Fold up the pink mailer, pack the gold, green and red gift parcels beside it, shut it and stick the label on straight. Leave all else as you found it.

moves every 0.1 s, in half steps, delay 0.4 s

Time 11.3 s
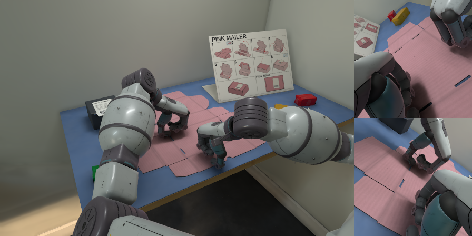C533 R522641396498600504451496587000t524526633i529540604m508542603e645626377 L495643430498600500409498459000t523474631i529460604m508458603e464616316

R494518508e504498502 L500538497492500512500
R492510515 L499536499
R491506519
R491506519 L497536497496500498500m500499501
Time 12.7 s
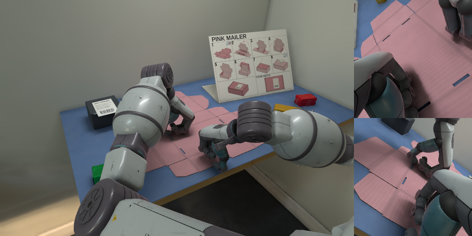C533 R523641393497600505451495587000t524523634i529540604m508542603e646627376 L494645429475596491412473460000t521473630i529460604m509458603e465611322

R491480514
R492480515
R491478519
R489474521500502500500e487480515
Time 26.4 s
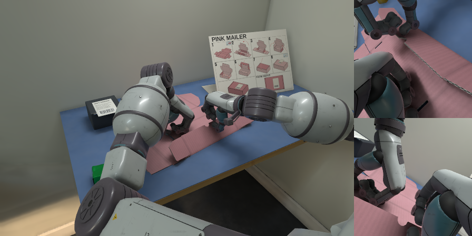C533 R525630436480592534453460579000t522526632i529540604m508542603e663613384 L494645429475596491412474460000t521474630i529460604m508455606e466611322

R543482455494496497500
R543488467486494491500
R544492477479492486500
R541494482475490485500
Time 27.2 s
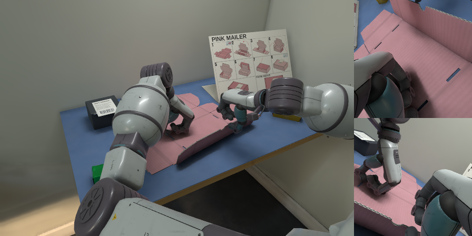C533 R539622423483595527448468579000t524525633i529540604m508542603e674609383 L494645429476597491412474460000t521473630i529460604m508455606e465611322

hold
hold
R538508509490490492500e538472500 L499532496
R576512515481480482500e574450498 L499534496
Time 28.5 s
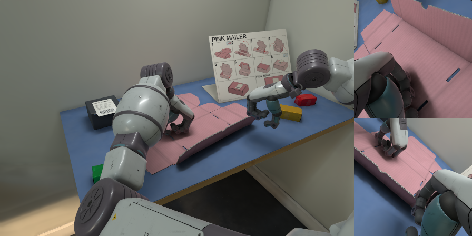C533 R569625424504600499425503566000t524525633i529540604m508542603e698591382 L494645430475597491412474460000t521474630i529460604m508456605e465611322

R489522559500478500500 Lm500497505
R484500563500470500500 Lm500496506
R483496550500466500500 Lm500495507
R481494542500464500500 Lm500494507
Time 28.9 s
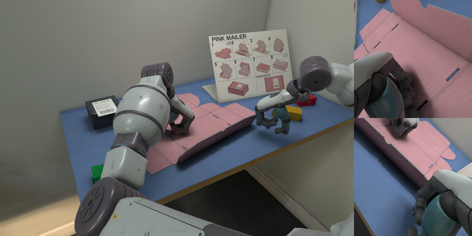C533 R578637425511599492421514559000t524525633i529540604m508542603e702592379 L494645429474596490413473460000t521473630i529460604m508461597e466611322

R478492539500462500500m501500500 Lm500494506
R474494534500462500500m501501500
R470494530500462500500 Lm500496503
R469496528499462499500e451490526
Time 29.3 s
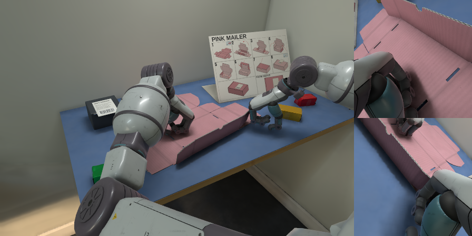C533 R575638437513599495409514539000t524525633i529540604m508542603e694592384 L494645429475596491412473460000t521473630i529460604m508459603e465611322

R469496525499462499500m499500501e448488526
R469496520500462500500m498500501
R470498514500462500500m498500502
R470498511500464497500m498499501
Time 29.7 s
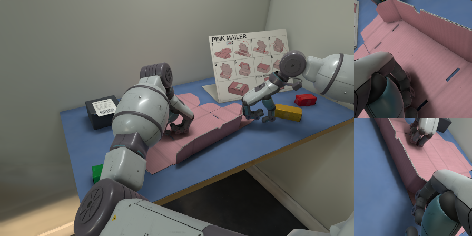C533 R571636443513599498402513515000t524525633i529540604m509542602e687591387 L494645429476597491412474460000t521473630i529460604m508456604e465611322

R467498508500464497500m500499500
R464500503502462496500m501500499
R462502494502464493500i500501500
R455508474506476483500
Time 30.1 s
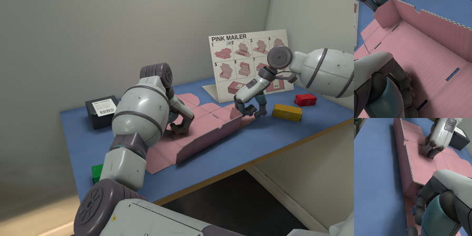C533 R565635447513599502402513487000t524525633i529540603m507542603e676590392 L494645429476597491412474460000t521473630i529460604m508456604e465611322

R453516454510490475500e457482512
R463522439508498479500e478492506
R480520442e501504499
R496496474500500497500i500500501
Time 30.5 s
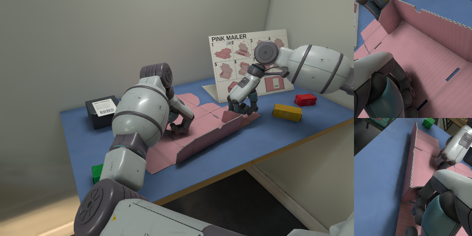C533 R558634447514599507409515461000t524525633i529540603m507542603e664588395 L494645429476597491412474460000t521473630i529460604m508456604e465611322

R503458516
R508434530495500507500i499499501
R510428526492500512500i499498500
R515424519489500518500i500499499
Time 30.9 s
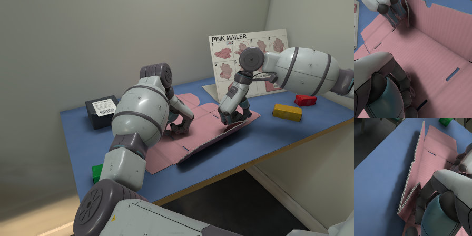C533 R551637435526596513414529458000t524525633i529540603m507542603e659587397 L494645429476597491412474460000t521473630i529460604m508456605e465611322

R515426513491500519500i501500499e527482500
R509454510494500514500
Ri500501500
hold
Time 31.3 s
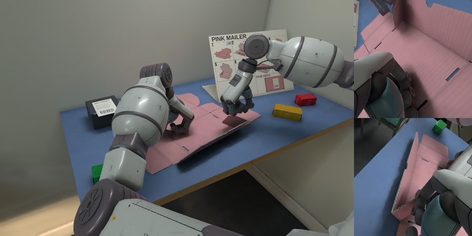C533 R553624438522597511413524457000t524525633i528539604m507542603e660583398 L494645429476597491412474460000t521473630i529460604m508455605e465611322

hold
R498504504
hold
L500512497
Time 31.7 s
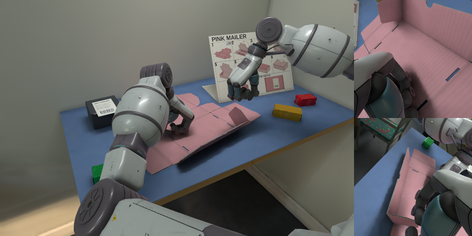C533 R555613439512599506411514456000t524525633i529539603m507542603e664580398 L494645429476597491412474460000t521473630i529460604m508455605e465611322

L500476497
L499444493499496499500m500504496
L499426484502490496500
R486502494502508496500 L499438472505482493500m500504496
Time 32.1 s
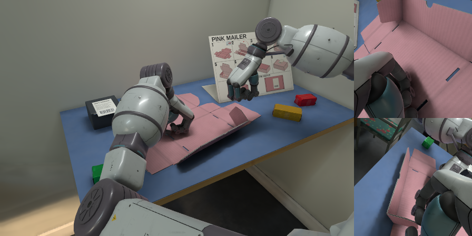C533 R554614439512599506411514456000t524525633i529540603m507542603e664580398 L494645429476597491412474460000t521473630i529460604m508455605e465611322

R457510488502520487500 L499458463508474490500
R433518485504528483500 L496470457509468486500m500500501
R426520484505530482500 L497474455509468486500
R430518485507530480500e434482511 L499474455509468486500
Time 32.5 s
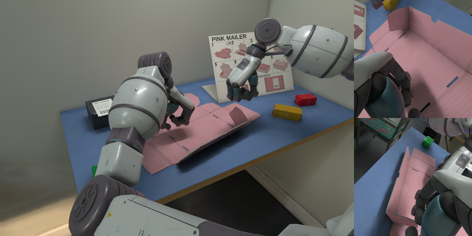C533 R554614440513599506410515458000t524525633i529540603m507542603e663580398 L495632426479597490415477453000t524475633i529460604m508458602e462609320

R433516485507530480500e430480509 L502472455509468486500
R440526487505528485500e437490505 L499472455509468486500
R455548489503520489500 L498474456511468488500
R475568496502512493500 L505486446506474492500
